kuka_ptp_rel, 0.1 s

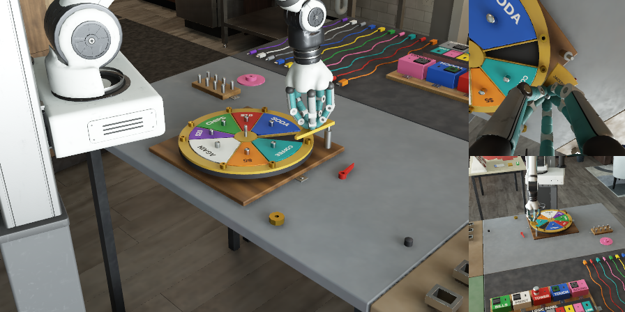R joints -1 30 117 -6 28 86, 542 -5 112, 8 -5 -100, 17 -98 6, 7, tips 0 -11 146, 11 -3 146, 7 10 146, -7 9 147, -11 -3 146. Torso joints 733. Base. Camera -122 -1047 725, 36 79 -50, 91 -42 -2

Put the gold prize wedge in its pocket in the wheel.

PTP_REL {A1 -2.02, A2 -0.37, A3 1.05, A4 -1.17, A5 -0.93, A6 11.13}
GRIP(0.0)
